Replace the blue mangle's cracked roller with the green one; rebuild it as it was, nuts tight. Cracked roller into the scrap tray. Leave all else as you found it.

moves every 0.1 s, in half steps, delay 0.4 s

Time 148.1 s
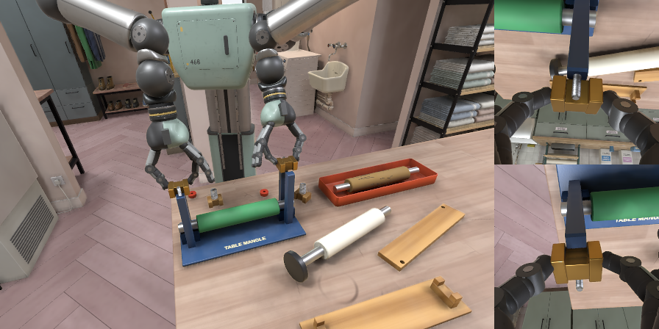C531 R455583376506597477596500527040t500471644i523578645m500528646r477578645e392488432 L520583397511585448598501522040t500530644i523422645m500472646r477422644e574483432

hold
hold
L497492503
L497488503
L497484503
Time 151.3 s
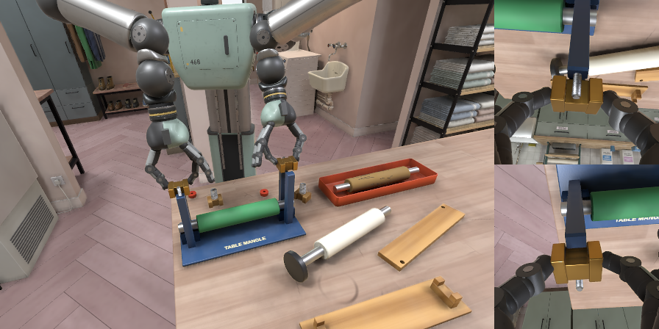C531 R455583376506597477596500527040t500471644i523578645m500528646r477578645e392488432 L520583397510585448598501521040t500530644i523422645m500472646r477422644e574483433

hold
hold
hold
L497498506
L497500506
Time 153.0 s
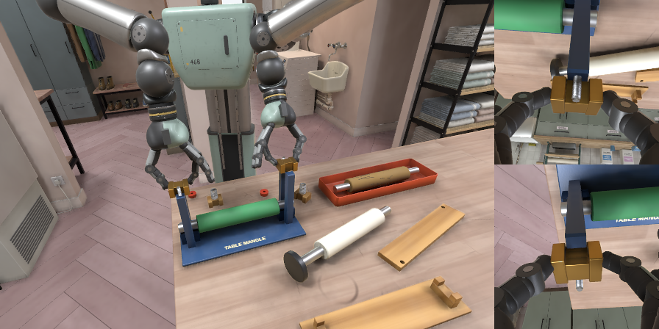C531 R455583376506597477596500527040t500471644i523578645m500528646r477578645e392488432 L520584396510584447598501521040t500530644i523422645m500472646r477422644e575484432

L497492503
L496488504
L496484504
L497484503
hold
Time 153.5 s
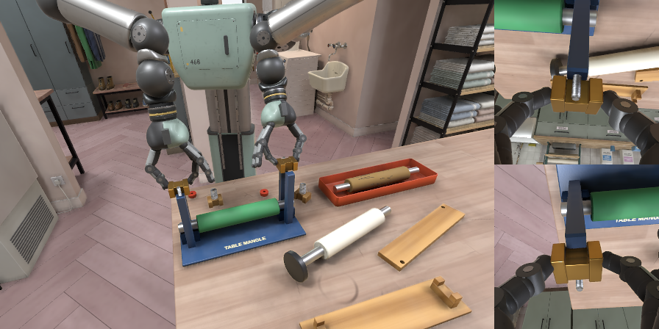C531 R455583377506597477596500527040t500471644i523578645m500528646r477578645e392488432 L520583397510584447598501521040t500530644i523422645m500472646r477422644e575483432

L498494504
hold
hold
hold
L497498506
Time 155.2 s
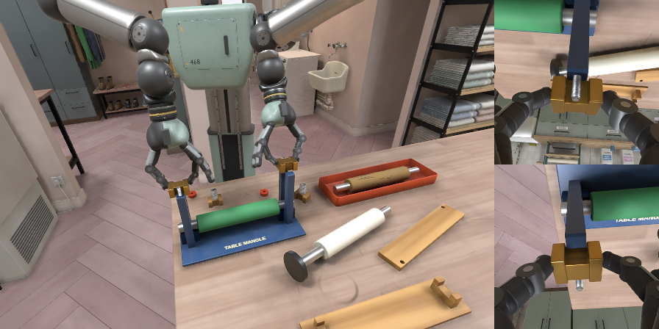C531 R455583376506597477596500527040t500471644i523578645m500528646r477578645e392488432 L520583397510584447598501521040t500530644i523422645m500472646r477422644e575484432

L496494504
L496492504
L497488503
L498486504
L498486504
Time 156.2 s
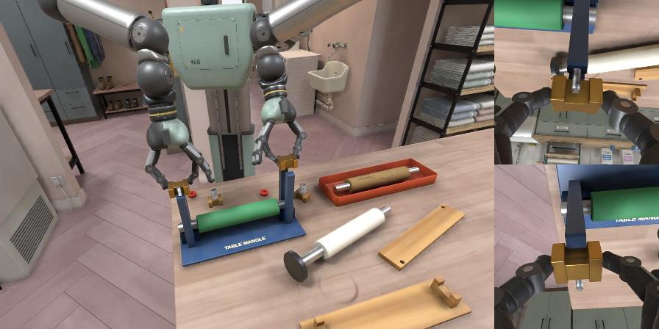C531 R455583377506597477596500527040t500471644i523578645m500528646r477578645e392488432 L520581397510584447598501521040t500530644i523422645m500472646r477422644e575483433

L497500506
L497500506
L497500503
L497502503
L498504504
L498502504
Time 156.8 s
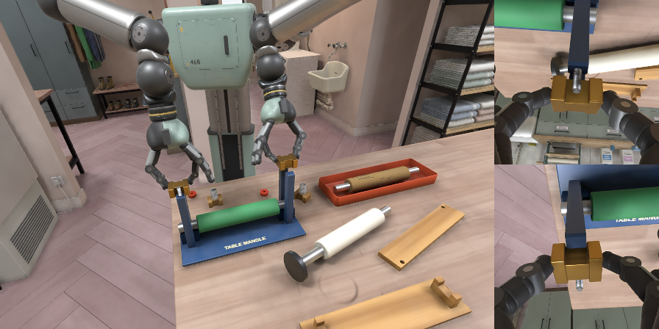C531 R455583376506597477596500527040t500471644i523578645m500528646r477578645e392488432 L520581397510584447598501521040t500530644i523422645m500472646r477422644e575483433

L498502504
L496502504
L497504506
L498494504
hold
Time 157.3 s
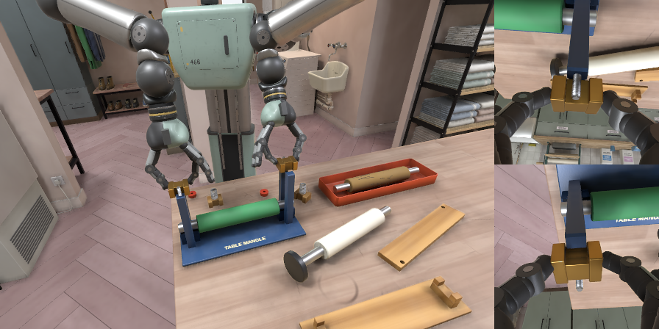C531 R455583376506597477596500527040t500471644i523578645m500528646r477578645e392488432 L520583397510584447598501521040t500530644i523422645m500472646r477422644e575484432

hold
hold
hold
L497492503
L497488503
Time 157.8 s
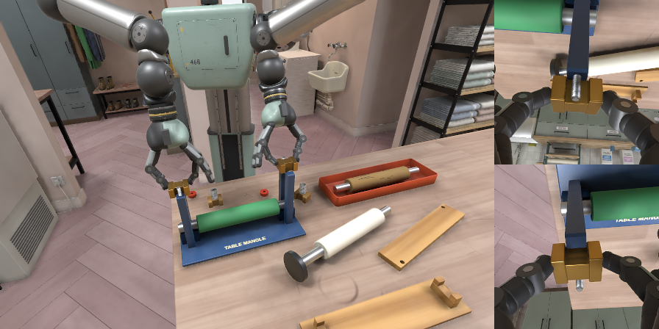C531 R455583376506597477596500527040t500471644i523578645m500528646r477578645e392488432 L520583397510584447598501521040t500530644i523422645m500472646r477422644e575484432

L497484506
L497486506
L498490504
hold
hold
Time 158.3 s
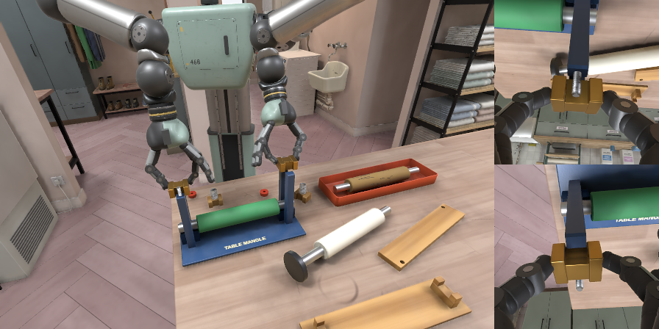C531 R455583376506597477596500527040t500471644i523578645m500528646r477578645e392488432 L520582397510584447598501521040t500530644i523422645m500472646r477422644e575483433

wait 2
L496498504
L496500504
L497502503
L498504504
L498504504
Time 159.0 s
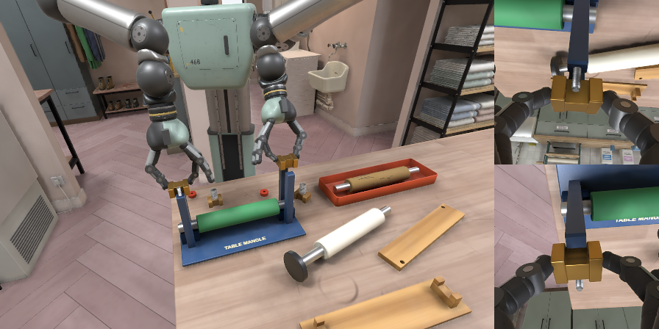C531 R455583376506597477596500527040t500471644i523578645m500528646r477578645e392488432 L520581397510584447598501521040t500530644i523422645m500472646r477422644e575483433

L498502504
L497502503
L497502503
L497504506
L497494506
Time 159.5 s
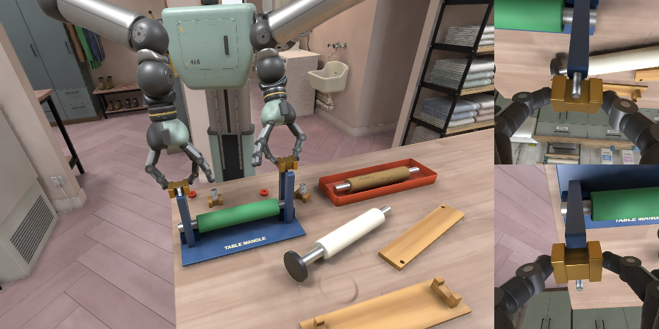C531 R455583376506597477596500527040t500471644i523578645m500528646r477578645e392488432 L520583397510584447598501521040t500530644i523422645m500472646r477422644e575484432

hold
hold
hold
hold
L497492503
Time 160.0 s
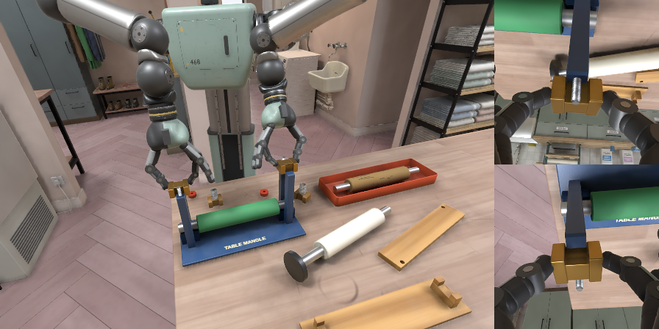C531 R455583376506597477596500527040t500471644i523578645m500528646r477578645e392488432 L520584396510584447598501521040t500530644i523422645m500472646r477422644e575485432

L497488503
L497484503
L498484504
hold
hold
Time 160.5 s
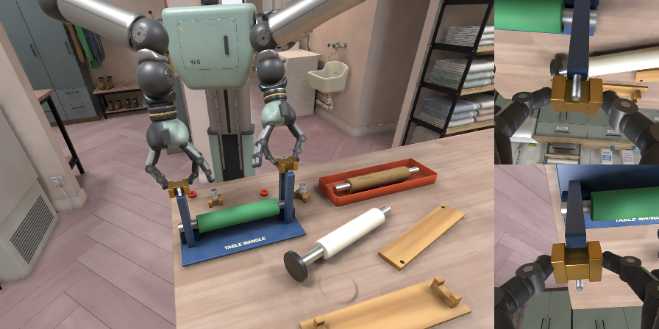C531 R455583376506597477596500527040t500471644i523578645m500528646r477578645e392488432 L520583396510584447598501521040t500530644i523422645m500472646r477422644e575484432

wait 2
L497498503
L497500503
L498502504
L498502504
L498502504
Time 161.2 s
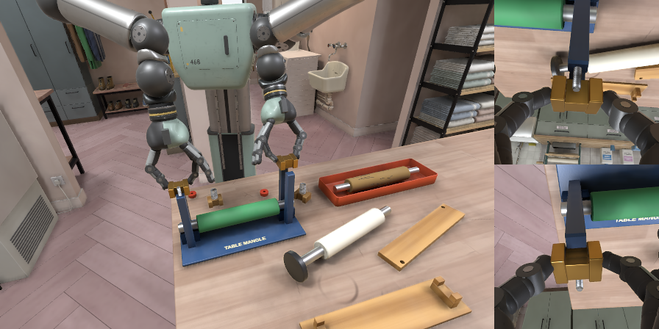C531 R455583376506597477596500527040t500471644i523578645m500528646r477578645e392488432 L520581396510584447598501521040t500530644i523422645m500472646r477422644e576484433

L497502503
L497502503
L498502504
L498502504
L498502504
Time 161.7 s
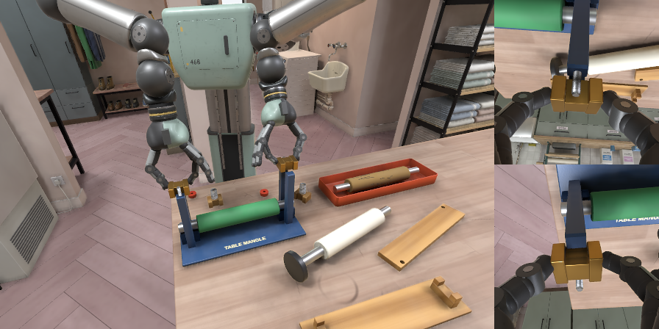C531 R455583377506597477596500527040t500471644i523578645m500528646r477578645e392488432 L520583396510584447598501521040t500530644i523422645m500472646r477422644e575485432

hold
L497496506
hold
hold
R498500504 L498500504
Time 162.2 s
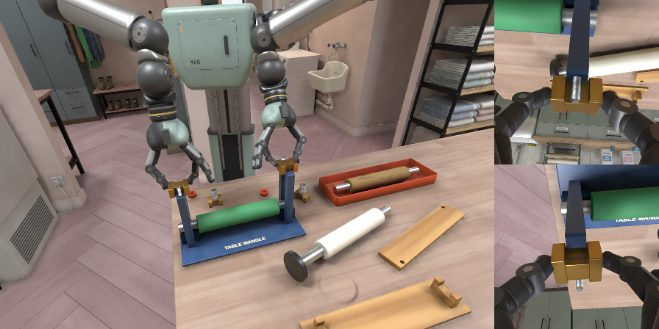C531 R455583376506597477596500527040t500471644i523578645m500528646r477578645e392488432 L520584396510584447598501521040t500530644i523422645m500472646r477422644e575486432

R498508504 L498508504
R498518504 L498518504
R497528503 L498530504
R497538503 L498536504499500499500
R498540504 L498538504
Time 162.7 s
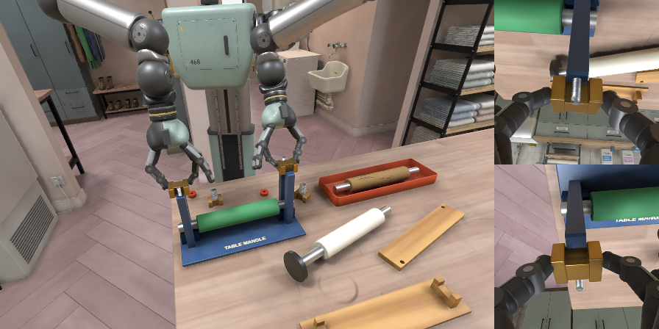C531 R455584377506597477596500527040t500471644i523578645m500528646r477578645e392489432 L520585396510584447598501521040t500530644i523422645m500472646r477422644e575486431

R498540504 L498540504
R498538504 L500540506
R498536504 L501538504
R498536504 L501536504
R498532504 L500532506
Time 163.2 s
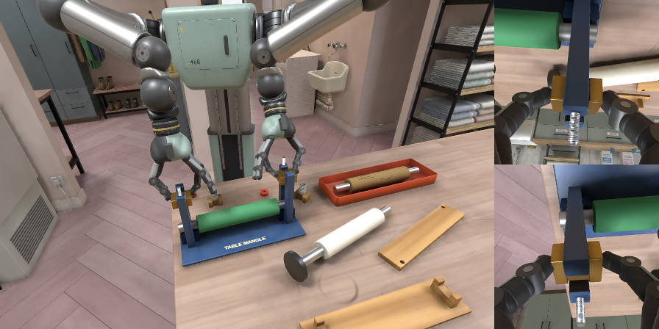C531 R455594377506597477596500527040t500471644i523578645m500528646r477578645e393496430 L520595396511584447598501521040t500530644i523422645m500472646r477422644e573494427

R498524504 L500524503
R498516504 L498516504
R498508504 L500510506
R498506504t500515496m500476493 L500508503t500485496m500524493
R498504504t500501500m500499500 L500504503t500501500m500501500
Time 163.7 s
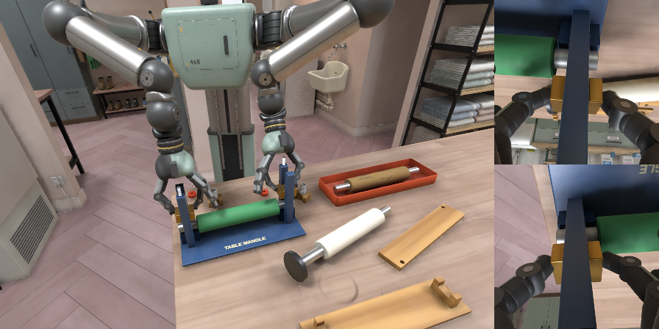C531 R455605376506597477596500527040t500471644i523578645m500528646r477578645e394502428 L520606396511584447598501521040t500530644i523422645m500472646r477422644e572501424

R498502504t500499500m500501500 L498500504m500499500
Lt500501500
Rt500500499 Lt500501500
Rt500499500m500500499 Lm500501500
Rt500496500i500502499m500504500r500502499 Lt500505500i500498499m500496500r500498499
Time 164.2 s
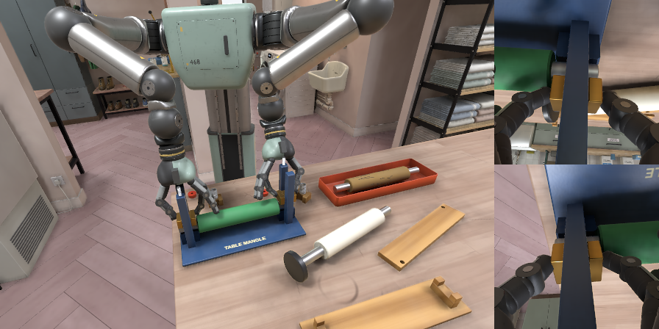C531 R455608376506597477596500527043t500469645i523578645m500530647r477578645e394504428 L520609396511584447598501521043t500531644i523422645m500470647r477422644e571503424

Rt500491500i500512494m500509500r500512494 Lt500509500i500487493m500492499r500488494
Ri500514492m500507500r500517491 Lt500508500i500486492r500483491
Rt500495500i500514492r500516490 Lt500505500i500486492m500496500
Ri500513491m500501500r500512491 L497496503i500487491r500488491
Ri500511492r500509493 L497488503i500490492r500494495
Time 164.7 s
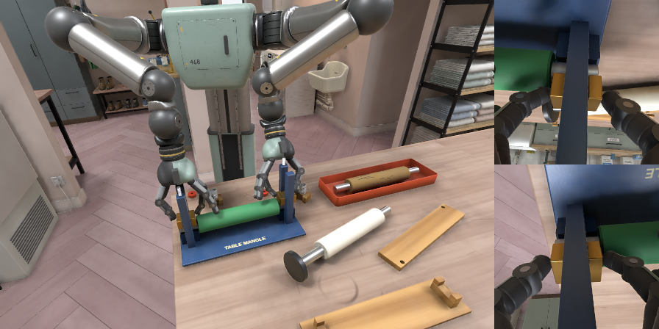C531 R455608377506597477596500527049t500466645i523579645m500533646r477579645e394504428 L520609396510584447598501521049t500534644i523421645m500467647r477421644e571503424

Ri500508494r500507495 L497478503
L497460503i500496496r500496497
Rr500501499 L498444504i500497498
Ri500501499 L498428504r500496496
Rr500502498 L497422503i500496496r500497497e509448522
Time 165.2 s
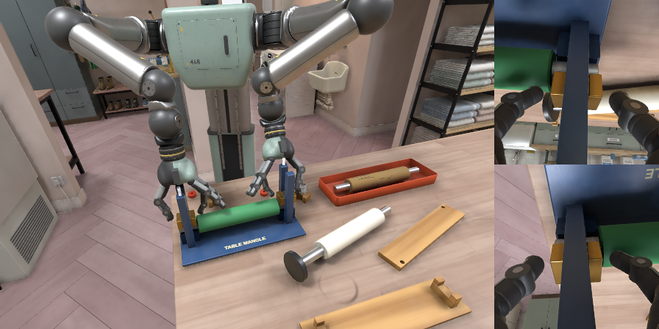C531 R455608377506597477596500527060t500460645i523600632m500538647r477600631e394504428 L520607396510584447598501521060t500540644i523401633m500462646r477403634e572502424

Ri500502498 L497430503e509450522
L496438501i500498498e508460520
L497458503e505470514
L499474501e498476510
L499488501e498486504
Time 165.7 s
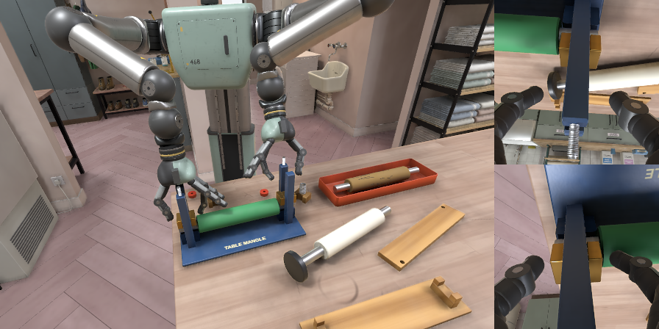C531 R455608377506597477596500527060t500460645i523601631m500538647r477601631e394504428 L520592396510584447598501521060t500540644i523399631m500462647r477399630e574492428

hold
hold
hold
L497498503500500500500t500506502i500505504m500494501r500504503
Lt500518504i500514511m500485503r500514510
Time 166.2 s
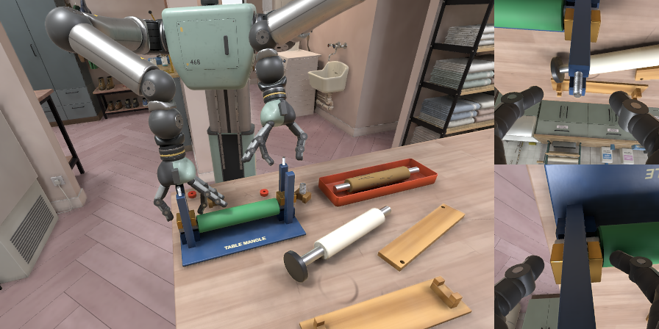C531 R455608377506597477596500527060t500460645i523601631m500538647r477601631e394504428 L520582396511584447598501521060t500540644i523397629m500462647r477398629e575484432

Lt500528502i500523515m500471501r500522515
Lt500530499i500524514m500471499r500523514
Lt500521497r500517509
Lm500491498r500509504
hold
hold
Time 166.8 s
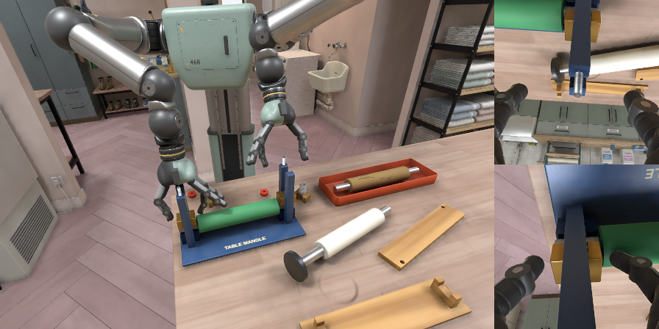C531 R455608377506597477596500527060t500460645i523601631m500538647r477601631e394504428 L520583396511584447598501521111t500564648i523418643m500435649r477417643e575484432

R497490503 L500488503t500500499i500503500m500501499r500503500
R497480503 L501476501t500495500i500506500m500505500r500506500
R499466501 L509466495t500492500i500508500m500508500r500509500
R499454501 L520462487t500490500i500509500m500510500r500510500
R499444501 L541470473t500490500i500510500m500510500r500510500
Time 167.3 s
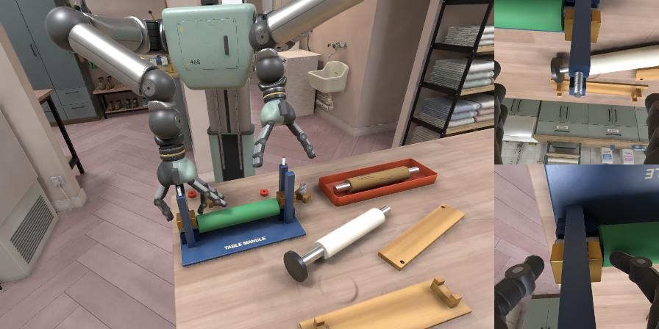C531 R455607377506597477596500527060t500460645i523601631m500538647r477601631e394504428 L520582396511584447598501521126t500575645i523427647m500427647r477426647e575484433

R500442503 L558484463501502501500t500492500i500511500m500510500r500510500
R501442501 L570502454507510496500t500493499i500510499m500510499r500510499e568538549
R499442501 L574512450513522491500t500494500i500511500m500511500r500511500e555538544
R499442501 L568520453519538485500t500494499i500511500m500511500r500511500e540534534
R494446503 L562528456526552481500t500493499i500510500m500505500r500505500e523530516
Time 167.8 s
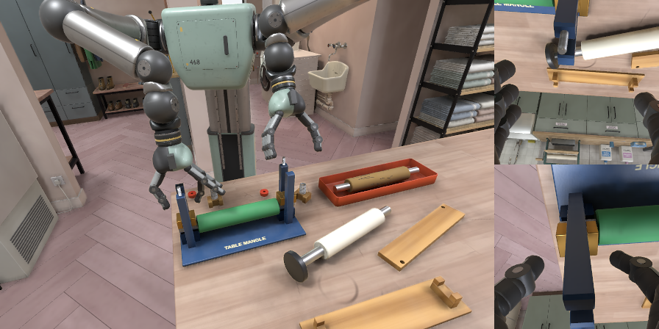C531 R455595377506597477596500527060t500460645i523601631m500538647r477601631e392497430 L529574390510584448598501521103t500562646i523441647m500441647r477442647e588486443

R487450501 L558538457532562481500t500492500i500505500m500505500r500505500e511536498
R476458501503500500500 L555550460533566483500t500491500i500504500m500505500r500504500e495530480
R456466497507500502500 L548564466530568486500t500496500i500501500m500501500r500501500e484530468
R435472495510500502500e478480515 L538572473529570490500t500494500i500506500m500505500r500505500e473528457
R417480493511502503500 L528576480527570494500t500501500i500501500m500501500r500501500e468532451
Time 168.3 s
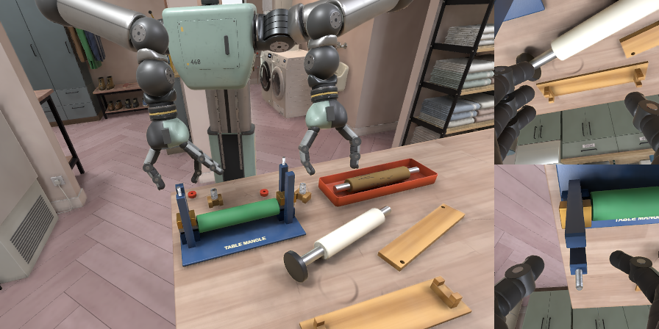C531 R454580377506597477596500527060t500460645i523601631m500538647r477601631e391488433 L548582377505593464597487482081t500553645i523456647m500454647r477454647e598496450

R405486492514502503500 L519576488526566498500t500498500m500501500r500502500e462536448
R398490493514500503500 L510574493520552501500t500497500i500500499m500502500r500502500e461534452
R397492492514500503500 L506564497511536500500t500485499i500506500m500508500r500508500e469534463
R403494495514500503500 L501544501504518499500t500499500i500499500m500499500r500499500e484532480
R407494494513502505500 L500528503t500498500i500499500m500499500r500499500
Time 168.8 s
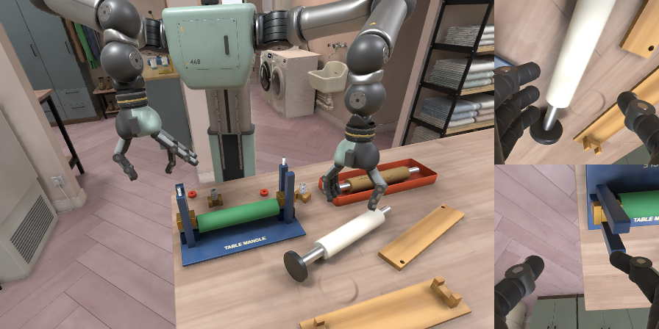C531 R436574375504599486597500526060t500460645i523601631m500538647r477601631e383483437 L557602370498600491565495425072t500548645i523459647m500458647r477458647e591504439

R418494497510502505500 L500512503t500503500i500496500m500496500r500496500
R435494498507500502500
R455496498504500502500
R473498500 Lt500501500
R487498501
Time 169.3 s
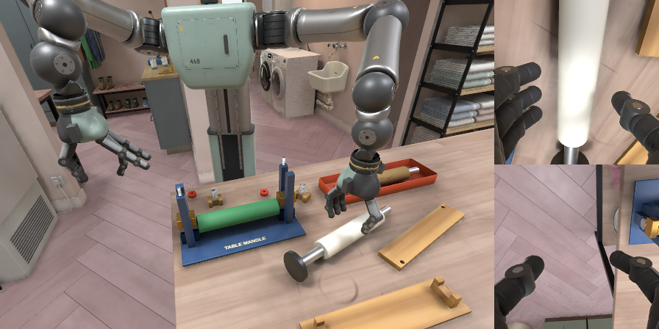C531 R410572372501600498597500525060t500460645i523601631m500538647r477601631e377483439 L558614369497600498552500414065t500542645i523459646m500459647r477459647e587510434

hold
R498500504
hold
hold
hold
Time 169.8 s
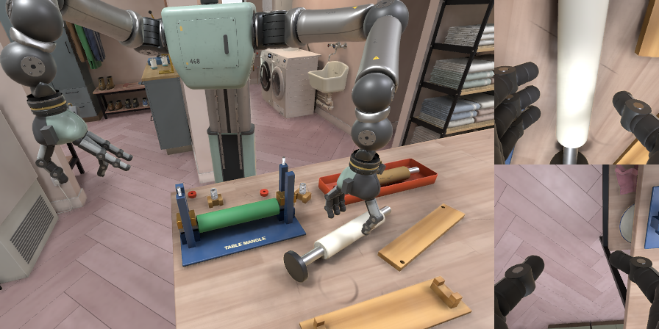C531 R404572371501600500597500525060t500460645i523601631m500538647r477601631e376483440 L558614369497600498552500414067t500543645i523458647m500458647r477458647e587510434

L496506504
L496516504501498501500
L497530503
L497538503
L497532503
L499522501
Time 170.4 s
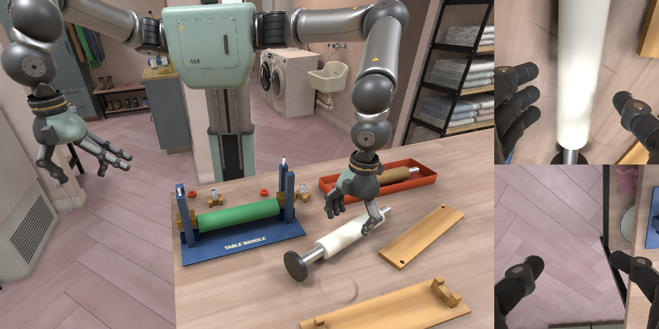C531 R404572372500600500597500525060t500460645i523601631m500538647r477601631e376483440 L558616370497600498552500415067t500543645i523458647m500458647r477458647e587511434

L497514503
L498508504t500498500i500502500m500502500r500502500
L500504503t500495500i500505500m500505500r500505500
L499504501t500491500i500509500m500509500r500509500
Lt500489500i500511500m500511500r500511500
